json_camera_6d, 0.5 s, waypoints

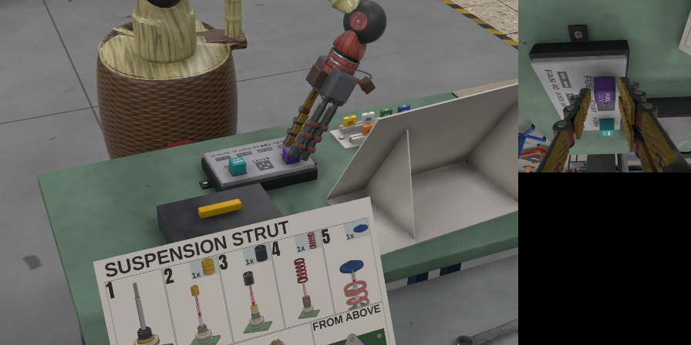R 76 -59 1622, -45 82 34, 37 52 -77, 36. Camera 1745, 0 -83 -55
{"arm": {"position": [0.076, -0.059, 1.622], "rotation": [0.813, 0.227, 0.537, 0.365, 0.519, -0.773], "gripper": 0.036}}

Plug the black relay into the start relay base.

{"arm": {"position": [0.076, -0.069, 1.614], "rotation": [0.815, 0.224, 0.535, 0.365, 0.518, -0.774], "gripper": 0.044}}
